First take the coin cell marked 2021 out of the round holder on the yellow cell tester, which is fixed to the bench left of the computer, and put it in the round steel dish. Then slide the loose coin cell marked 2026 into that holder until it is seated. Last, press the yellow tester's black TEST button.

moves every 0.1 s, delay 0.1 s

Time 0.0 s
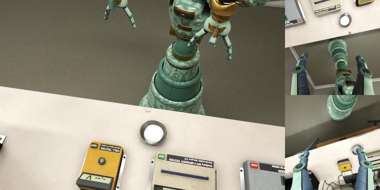C555 R484619403500600500591500459083t500451596i500549597e448588453 L543604356500600500409500541083t500550596i500451597e601573379

R501499501 L501499501
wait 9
R501501501 L501501501
R500505501e498513495 L501506501e498513494
R500511501e497524493 L500511501e498523491
R500516500e497530492 L500516500e497529491
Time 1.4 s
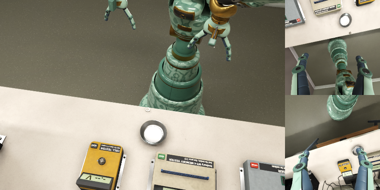C555 R484622403500600500591500459083t500450596i500549597e447593452 L543606356500600500409500541083t500550596i500451597e601578377

R501520500e497533492 L501520501e498532491
R501524501e497535492 L501525501e499534491
R501527501e497535493 L501526501e498534491
R501526501e497533494 L501525501e498533492
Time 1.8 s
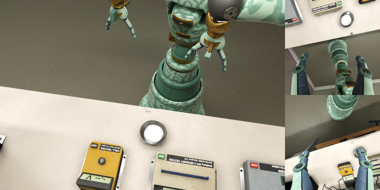C555 R484632403500600500591500458083t500450596i500549597e445607449 L543617356500600500409500541083t500550596i500451597e601592374

R501524501e498531494 L501524501e498532492
R501520501e498528494 L501521501e497528494
R500521501e498528494 L500521501e497528494
R501522501e498529494 L501522501e497529494
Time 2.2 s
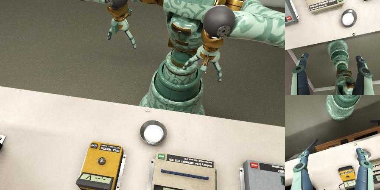C555 R484642403500600500591500459083t500450596i500549597e444620447 L543627356500600500409500541083t500550596i500451597e601604371

R501522501e498529494 L501522501e497529493
R501520501e498526494 L501520501e497526494
R500518501e499524495 L500518501e497524495
R500519501e498525494 L500519501e496525495
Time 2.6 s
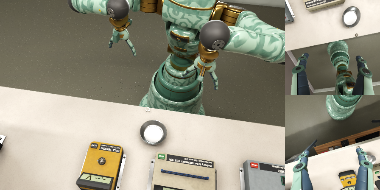C555 R484652403500600500591500459083t500450596i500549597e444631445 L543636356500600500409500541083t500550596i500451597e600616369

R501521501e498528493 L501521501e496528494
R501522501e498529493 L501522501e497530493
R501520501e498527494 L501520501e496528493
R501519501e498525494 L501519502e497526494
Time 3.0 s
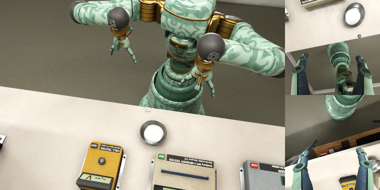C555 R484661403500600500591500459083t500450596i500549597e443643443 L543645356500600500409500541083t500550596i500451597e600628366

R501519501e498526494 L501519502e497526494
R501518501e498525494 L501518501e496525494
R501517502e499524494 L501517501e497523495
R501515502e499522494 L501515502e497519496
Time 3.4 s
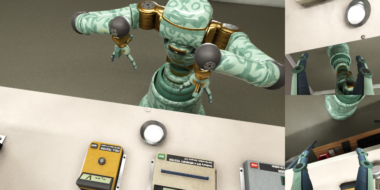C555 R484669403500600500591500459083t500450596i500549597e442653441 L543654356500600500409500541083t500550596i500451597e599638364

R501510501e499517494 L501510502e497515497
R500504501e499509497 L501504502
hold
hold
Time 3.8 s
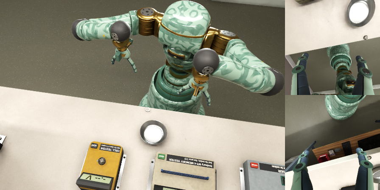C555 R484672403500600500591500459083t500450596i500549597e442657440 L543656356500600500409500541083t500550596i500451597e599642363

R501500501
hold
Rt500501500i500498500
R500500494497499501500t500509498i500488496
R498499484494498502500t500512496e502495496
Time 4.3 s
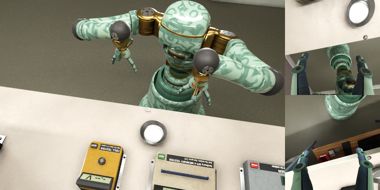C555 R484672403500600500591500459083t500451597i500547597e442657439 L543656356500600500409500541083t500550596i500451597e599642363

R495499471493498503500t500511494i500489492e503488494
R493499462492498503500t500509491i500489490e505484491 Le499502499
R492500456491498503500t500513491i500489492e507483489
R492499455491497503500t500511494i500490495e509486484
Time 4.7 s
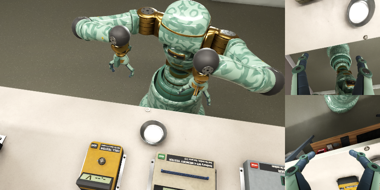C555 R482672389497599489592499462052t500467589i500530588e444651436 L543656356500600500409500541083t500550596i500451597e599642363

R492499455491497503500t500508497i500490498
R492499454491498503500t500509499i500496499
R491500454492498503500t500509498i500498498
R491500454492498503500t500503500i500498500
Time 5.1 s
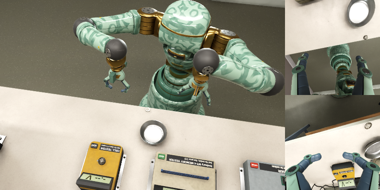C555 R478671368493597476594498465030t500480584i500521585e449650427 L543656356500600500409500541083t500550596i500451597e599642363

R492499455492498503500t500503498i500489496
R492499455491497503500t500508496i500481490
R492499455491497503500t500497501i500500501
R491499455491498503500t500496502
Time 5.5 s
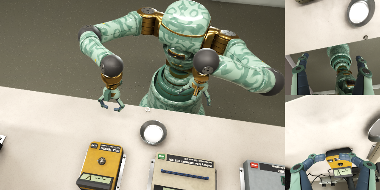C555 R475671348490593464595498469011t500487582i500508579e455651417 L543656356500600500409500541083t500550596i500451597e599642363

R492500455491498503500
R492502455492498503500
R492505459492498503500
R493507465491498503500
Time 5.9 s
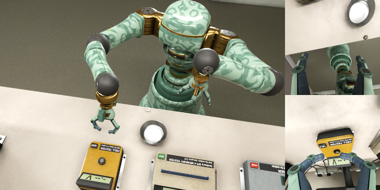C555 R471672328488587453596498472025t500481584i500517585e466652407 L543656356500600500409500541083t500550596i500451597e599642363

R494507474491497502500
R497506482491497502500
R498504491494499502500
hold
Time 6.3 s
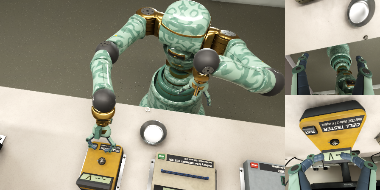C555 R470675317487581442597498476026t500481584i500518585e470654404 L543656356500600500409500541083t500550596i500451597e599642363

R500499501
hold
hold
hold
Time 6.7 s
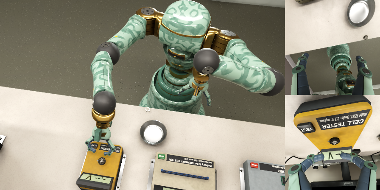C555 R469675316487580442597498476026t500481584i500518585e471654403 L543656356500600500409500541083t500550596i500451597e599642363

hold
R501499503
R501499504
R500499504
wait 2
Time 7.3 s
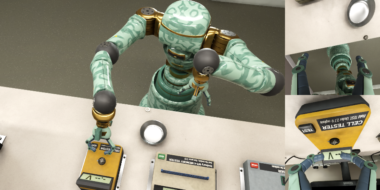C555 R469675317487580442597498476026t500481584i500518585e470654404 L543656356500600500409500541083t500550596i500451597e599642363

R500500501
R501505497
R503510493
R503513493
R502513496
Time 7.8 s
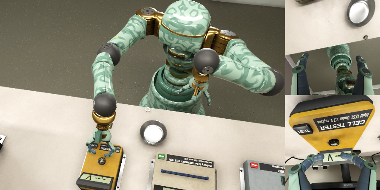C555 R470678314487580442597498476026t500481584i500518585e473656402 L543656356500600500409500541083t500550596i500451597e599642363

R501511499
R501507501
R501503502
R500501502
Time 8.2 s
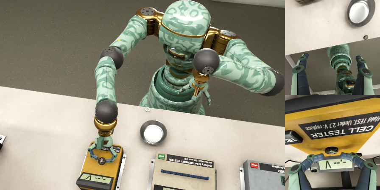C555 R471682313487580442597498476026t500481584i500518585e474658401 L543656356500600500409500541083t500550596i500451597e599642363

hold
hold
Rt500506500i500495500
hold
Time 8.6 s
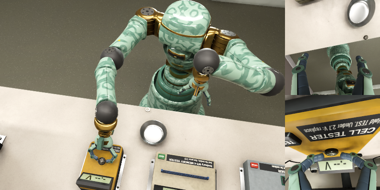C555 R470683313487580442597498476024t500482584i500517585e474658401 L543656356500600500409500541083t500550596i500451597e599642363

Ri500495500
Rt500499500i500495500
Ri500495500
Rt500500499i500499499
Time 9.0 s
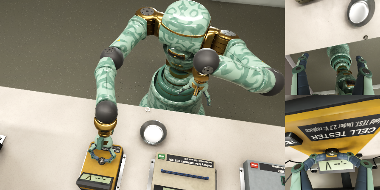C555 R470682313487580442597498476017t500483585i500512585e474658401 L543656356500600500409500541083t500550596i500451597e599642363

Rt500504498i500496498
Rt500506497i500493496
Rt500507497i500492495
Rt500508497i500490495
hold
Ri500490494
Ri500489494
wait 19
Ri500489493
hold
hold
hold
Rt500507497
hold
hold
hold
hold
hold
hold
hold
hold
hold
hold
hold
hold
hold
hold
hold
hold
R500499502
hold
hold
R501498502
R501497502t500511495i500484489
R500496502t500514492i500481484
hold
